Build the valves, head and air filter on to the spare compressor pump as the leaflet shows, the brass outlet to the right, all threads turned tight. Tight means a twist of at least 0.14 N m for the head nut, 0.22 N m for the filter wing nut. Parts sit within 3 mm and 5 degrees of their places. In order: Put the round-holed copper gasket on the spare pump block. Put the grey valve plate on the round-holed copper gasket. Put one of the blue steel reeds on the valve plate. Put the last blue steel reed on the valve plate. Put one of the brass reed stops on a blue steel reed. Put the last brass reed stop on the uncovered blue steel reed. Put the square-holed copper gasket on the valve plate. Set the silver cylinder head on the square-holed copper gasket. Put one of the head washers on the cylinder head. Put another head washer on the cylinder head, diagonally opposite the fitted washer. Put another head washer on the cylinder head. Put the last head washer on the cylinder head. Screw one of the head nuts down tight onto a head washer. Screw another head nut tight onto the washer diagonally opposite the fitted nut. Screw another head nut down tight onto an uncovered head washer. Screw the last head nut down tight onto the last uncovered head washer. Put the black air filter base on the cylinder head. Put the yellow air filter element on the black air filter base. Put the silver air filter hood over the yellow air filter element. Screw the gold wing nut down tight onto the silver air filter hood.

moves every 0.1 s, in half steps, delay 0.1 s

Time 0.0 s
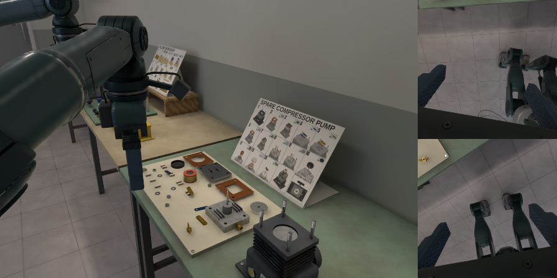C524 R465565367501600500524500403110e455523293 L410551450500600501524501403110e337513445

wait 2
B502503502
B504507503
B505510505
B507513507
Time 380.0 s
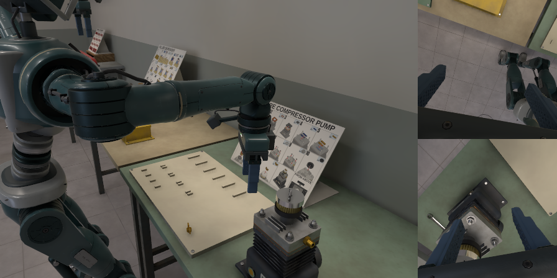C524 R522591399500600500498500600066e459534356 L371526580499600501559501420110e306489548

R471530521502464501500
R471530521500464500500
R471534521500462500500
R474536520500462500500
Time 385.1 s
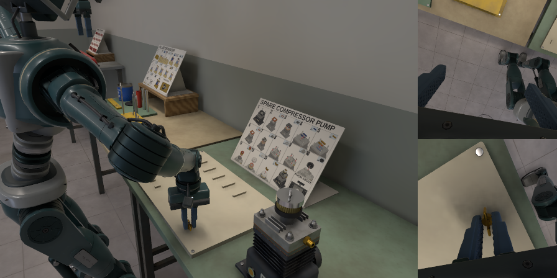C524 R485648429501600500403500474014e469554364 L371526580499600501559501420110e306489548

R546410464502472501500
R551412459499470502500
R554410458499468502500
R554410458500466500500
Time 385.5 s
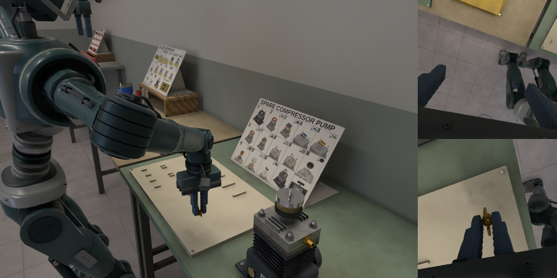C524 R494628422500600500410500456014e464541359 L371526580499600501559501420110e306489548

R554410458500466500500e471466482
R554410458500468500500e477480488
R556410459500468500500
R555410457500466500500
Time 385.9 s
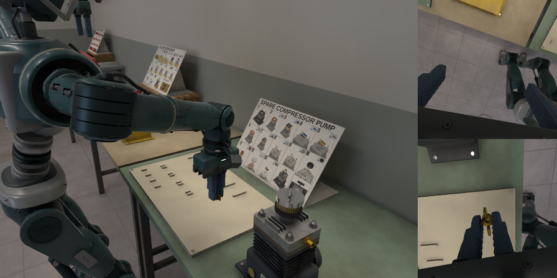C524 R505609413501600500423501436014e459534356 L371526580499600501559501420110e306489548

R554412458500466500500
R555412457500466500500
R560416455500466500500
R566426451498466499500
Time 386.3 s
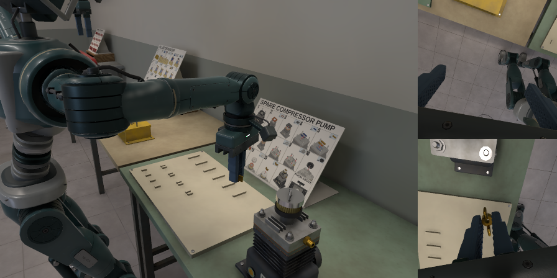C524 R516590404501600501440501420014e458533356 L371526580499600501559501420110e306489548

R576446443498464499500
R582470435498466499500
R581496437499468497500
R572516445499474497500
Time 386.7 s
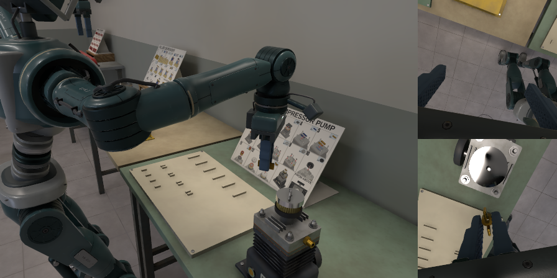C524 R531578392501600501462501408014e465540360 L371526580499600501559501420110e306489548

R546530465498484499500
R520534483
R506524494496498498500
R501510498
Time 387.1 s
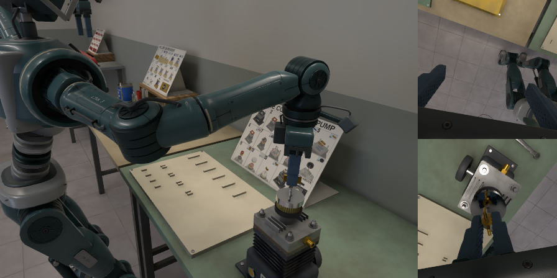C524 R541583385500600501474501404014e470546364 L371526580499600501559501420110e306489548

hold
hold
R500502500500486500500
R500502500500472500500
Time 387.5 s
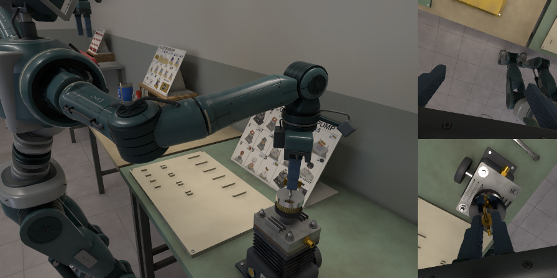C524 R541585384501600500474501403014e470546364 L371526580499600501559501420110e306489548

R499502502500464500500
R499504502500464500500
R500506500500468500500
R500506500500476500500
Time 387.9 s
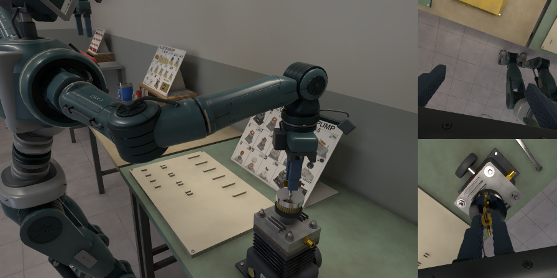C524 R541585384501600501496501400014e469546364 L371526580499600501559501420110e306489548

R500510500500486500500
R500516500
R500522500
R500530500
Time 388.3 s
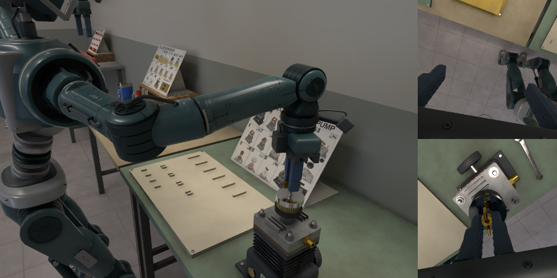C524 R541586384502600501508501400014e469545363 L371526581500600501559501420110e306489548

hold
hold
hold
hold
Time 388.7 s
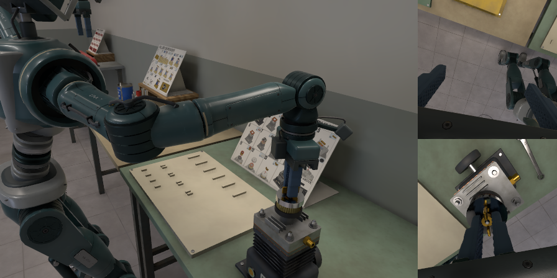C524 R541589384501600501508501400014e469545363 L371526580500600501559501420110e306489548

R502504501500546500500
R502504501500592500500
R502504501500616500500
R502504501500618500500
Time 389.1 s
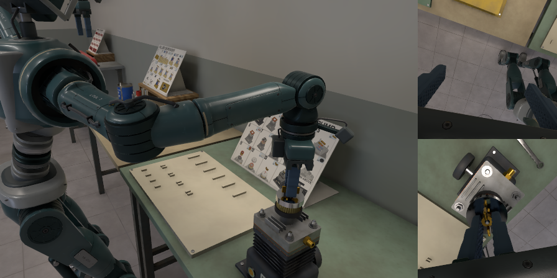C524 R541589384501600500488501401014e469545363 L371526580500600501559501420110e306489548

R502504501501618498500
R502504501501618498500
R502504501503616499500
R502504501503616499500
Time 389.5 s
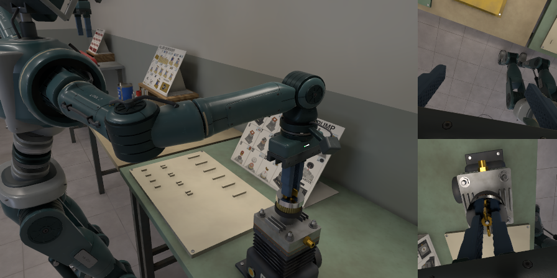C524 R541589384501600500413501450014e469545363 L371526580499600501559501420110e306489548

R502504501500616500500
R500502500500618500500
R500502500501618498500
R500502500501618498500
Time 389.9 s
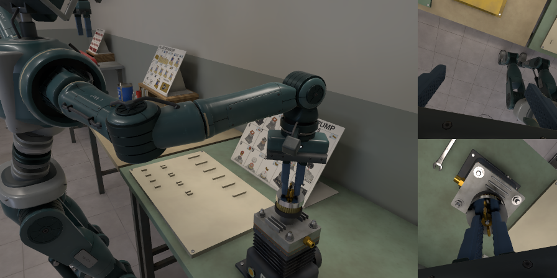C524 R541589384501600500402501519014e469546363 L371526580499600501559501420110e306489548

R500502500502618501500
R500502500502618501500
R500502500500616500500
R500502500500616500500
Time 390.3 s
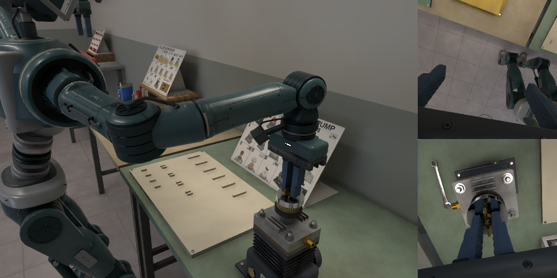C524 R541589384501600501457500590014e469546363 L371526580499600501559501420110e306489548

R500502500501618498500
R499502502501618498500
R499502502502618501500
R499500502502616501500
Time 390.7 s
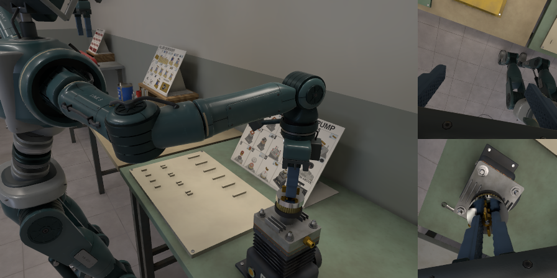C524 R541589384502600500538499593014e469545363 L371526580499600501559501420110e306489548

R499500502502616501500
R499500502503616499500
R501500503501616498500
R501500503501616498500
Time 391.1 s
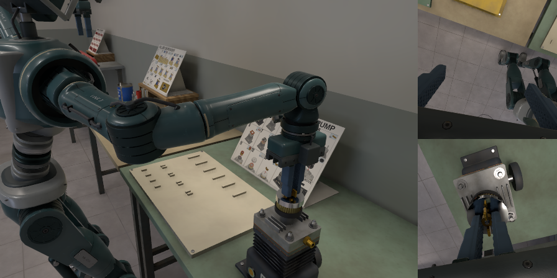C524 R541589384501600500594499535014e469546363 L371526580499600501559501420110e306489548

R501500503503616499500
R501500503503616499500
R501500503501616498500
R501500503501608498500
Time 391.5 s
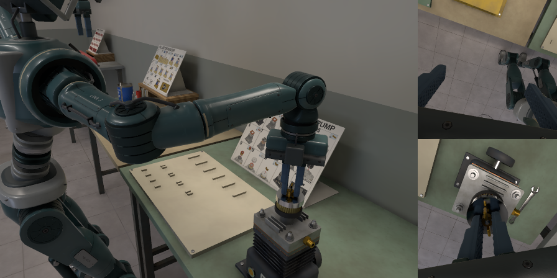C524 R541589384501600500593499464014e469546363 L371526580499600501559501420110e306489548

R501500503503570499500
hold
R502500501500504500500
hold
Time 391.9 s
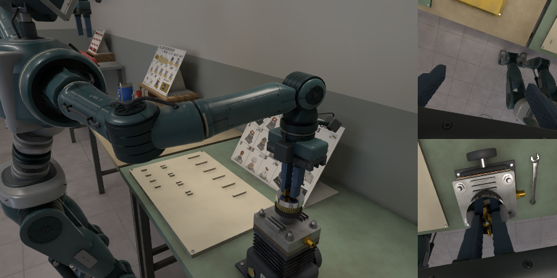C524 R541589384501600500555500417014e469546363 L371526580499600501559501420110e306489548

hold
R502500501501500498528
hold
R500500500500498500500
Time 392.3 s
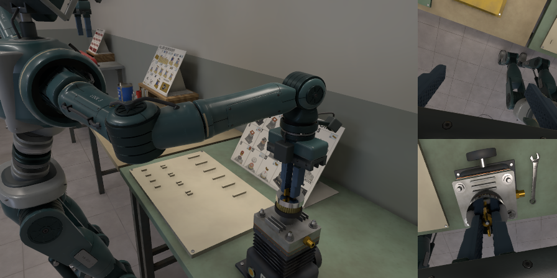C524 R541589384501600501555500416018e469546363 L371526580499600501559501420110e306489548

R500498500
hold
hold
R500500500500492500500
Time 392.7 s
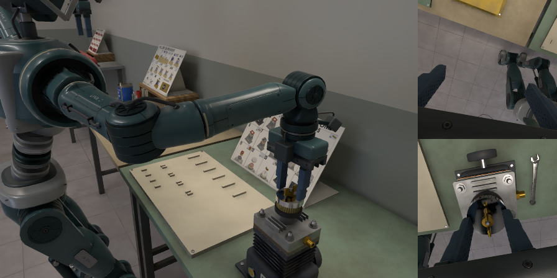C524 R541589384501600501556500417042e469546363 L371526580499600501559501420110e306489548

R500500500500454500500
R500500500500412500500
R500500500499390502500
R500500500497384501500
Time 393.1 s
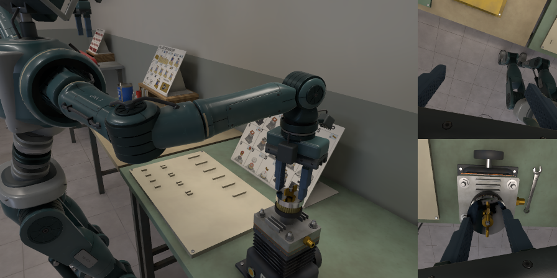C524 R541589384501600501578499438042e469546363 L371526580499600501559501420110e306489548

R500502500498384499500
R500502500500384500500
R500500500500384500500
R500500500500384500500
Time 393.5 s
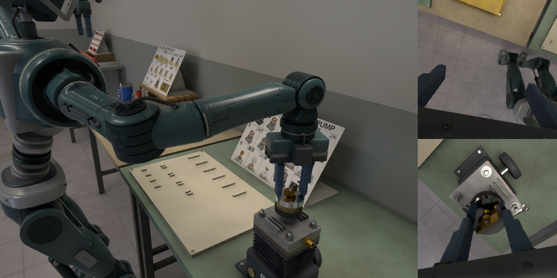C524 R541589384501600500599499516042e469546363 L371526580499600501559501420110e306489548

R500500500498384499500
R500500500497384501500
R500500500499384502500
R500500500500384500500
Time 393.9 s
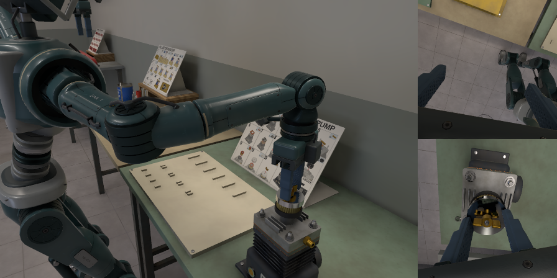C524 R541589384501600500555499583042e469546363 L371526580499600501559501420110e306489548

R500500500500384500500
R500500500500386500500
R500500500500384500500
R500500500500384500500
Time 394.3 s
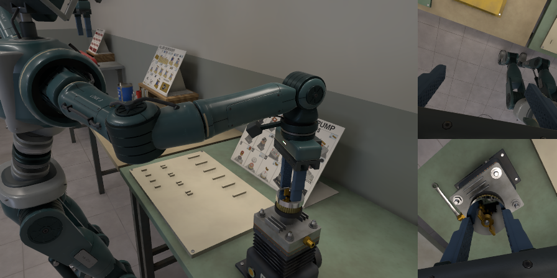C524 R541589384501600501485500599042e469546363 L371526580499600501559501420110e306489548

R500500500498384499500
R500500500498384499500
R500500500499384502500
R500500500499384502500
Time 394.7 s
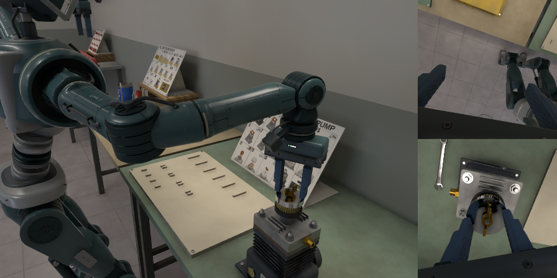C524 R541589384502600501412501548042e469545363 L371526580499600501559501420110e306489548

R500500500500384500500
R501500498500384500500
R500500500500384500500
R500500500500384500500
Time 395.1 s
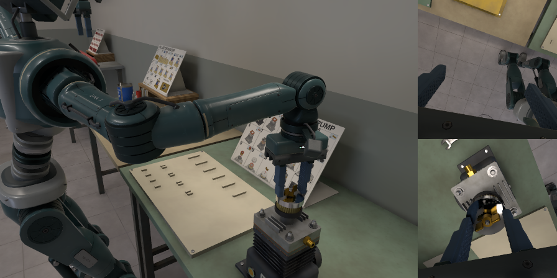C524 R541589384501600501403501477042e469546363 L371526580499600501559501420110e306489548

R500500500498384499500
R500500500497384501500
R500500500497384501500
R500500500500390500500
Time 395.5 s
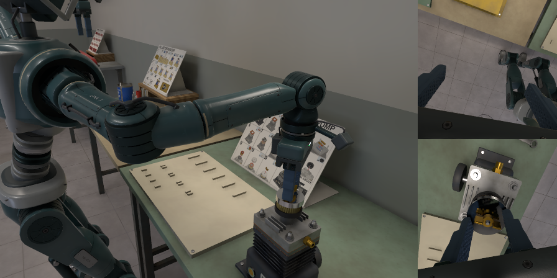C524 R541589384501600500460501408042e469546363 L371526580499600501559501420110e306489548

R500500500500430500500
hold
R500500500500496500500
hold
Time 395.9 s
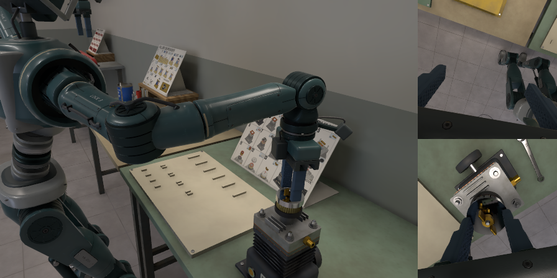C524 R541589384501600501512500401042e469546363 L371526580499600501559501420110e306489548

hold
R500500500500500500460
R500500500500500500460
R500500500500500500460
hold
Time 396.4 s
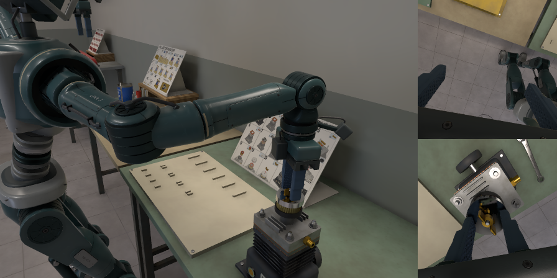C524 R541589384501600501512501401031e469546363 L371526580499600501559501420110e306489548

hold
hold
R500500500500508500500
R500500500500546500500
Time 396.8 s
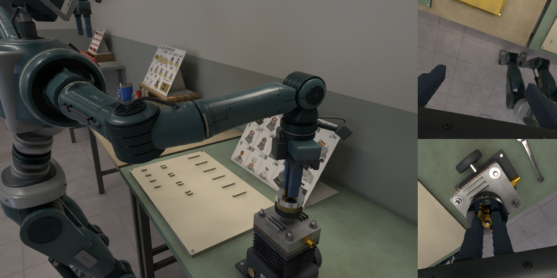C524 R541589384501600501512500401013e469546363 L371526580499600501559501420110e306489548

R500500500500588500500
R500500500500612500500
R500500500502616501500
R500500500503616499500
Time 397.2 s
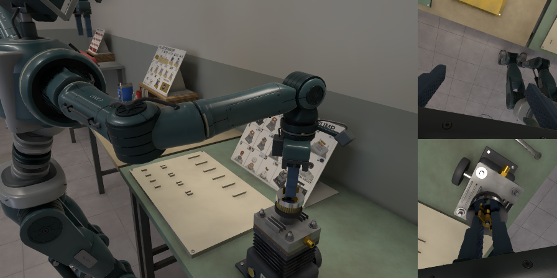C524 R541589384501600500471501404013e469546363 L371526580499600501559501420110e306489548

R499500502501616498500
R499500502501616498500
R499500502500616500500
R499500502502616501500
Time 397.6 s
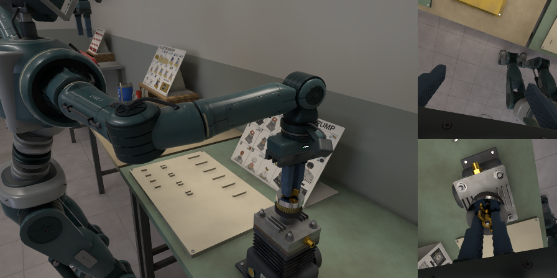C524 R541589384501600500406501467013e469546363 L371526580499600501559501420110e306489548

R501500503503616499500
R501500503501616498500
R501500503501616498500
R502500501501616498500
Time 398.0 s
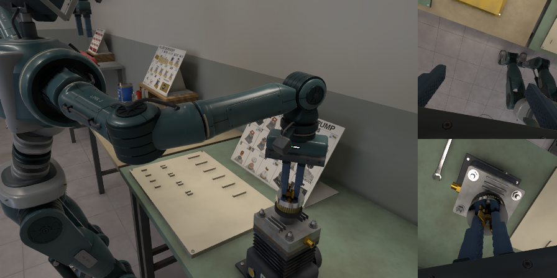C524 R541589384501600500407501538013e469546363 L371526580499600501559501420110e306489548

R502500501501616498500
R502500501501616498500
R502500501501616498500
R502500501501616498500
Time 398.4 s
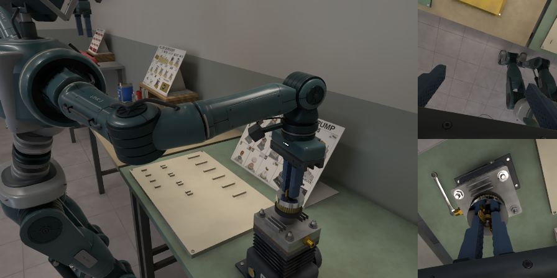C524 R541589384501600500465500594013e469546363 L371526580499600501559501420110e306489548

R502500501501616498500
R502500501501616498500
R502500501501616498500
R502500501501616498500
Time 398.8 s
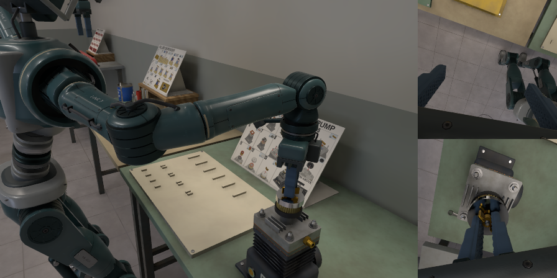C524 R541589384501600500555499584013e469546363 L371526580499600501559501420110e306489548

R502500501501616498500
R500500500501616498500
R500500500501616498500
R500500500501616498500
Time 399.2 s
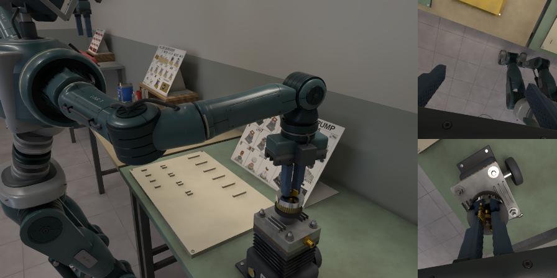C524 R541589384501600500599499516013e469546363 L371526580499600501559501420110e306489548

R500500500500616500500
R500500500502616501500
R500500500503608499500
R500500500501570498500
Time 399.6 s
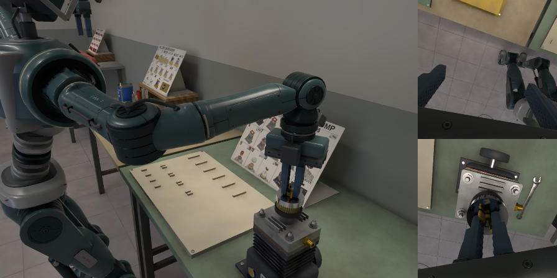C524 R541589384501600500578499438013e469546363 L371526580499600501559501420110e306489548

R499500502500528500500
hold
hold
R500500500500500500529
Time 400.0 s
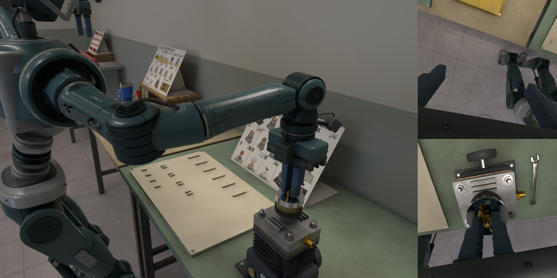C524 R541589384501600501555500417013e469546363 L371526580499600501559501420110e306489548

hold
hold
hold
R500500500
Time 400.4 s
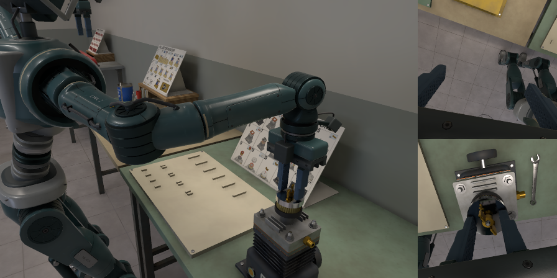C524 R541589384501600501555500417037e469546363 L371526580499600501559501420110e306489548

hold
R500500500500492500500
R500500500500454500500
R500500500500412500500
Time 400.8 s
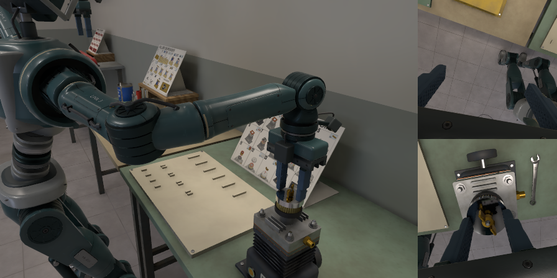C524 R541589384501600501557500418042e469546363 L371526580499600501559501420110e306489548

R500500500499390502500
R500500500497386501500
R500500500498384499500
R500500500500384500500
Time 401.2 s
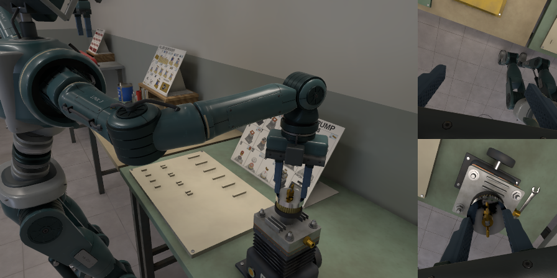C524 R541589384501600501597499474042e469547363 L371526580499600501559501420110e306489548

R500500500500384500500
R500500500500384500500
R500500500498382499500
R500500500497384501500
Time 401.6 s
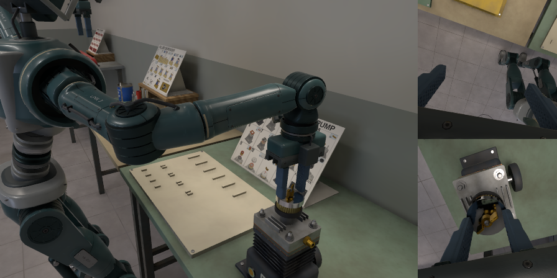C524 R541589384501600501584498554042e469546363 L371526580499600501559501420110e306489548

R500500500499384502500
R500500500500384500500
R500500500500384500500
R500500500500384500500
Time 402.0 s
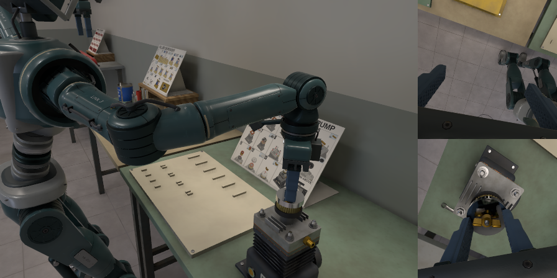C524 R541589384501600501517499599042e469546363 L371526580499600501559501420110e306489548

R500500500500384500500
R500500500500384500500
R500500500498386499500
R500500500500384500500
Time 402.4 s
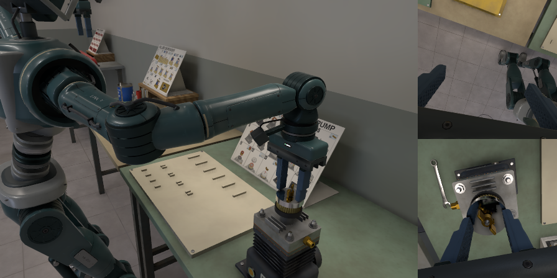C524 R541589384501600501439500579042e469546363 L371526580499600501559501420110e306489548

R500500500500384500500
R500500500499384502500
R500500500498384499500
R500500500500384500500
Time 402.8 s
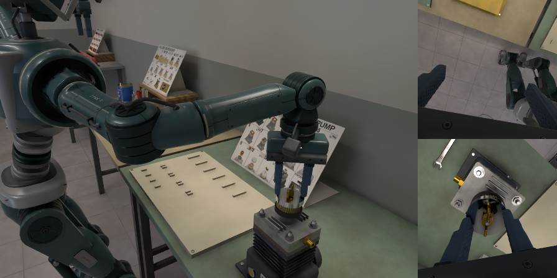C524 R541589384501600501402501518042e469546363 L371526580499600501559501420110e306489548

R500500500500384500500
R500500500499384502500
R500500500498384499500
R500500500498384499500
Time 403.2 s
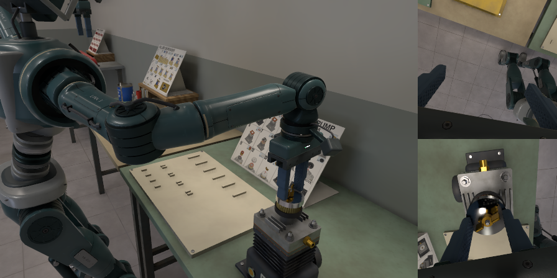C524 R541589384501600501427501432042e469546363 L371526580499600501559501420110e306489548

R500500500500384500500
R500500500499392502500
R500500500500430500500
R500500500500472500500
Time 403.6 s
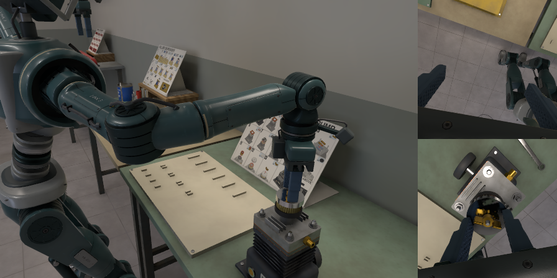C524 R541589384501600501490501400042e469546363 L371526580499600501559501420110e306489548

hold
hold
R500500500500500500460
R500500500500500500460
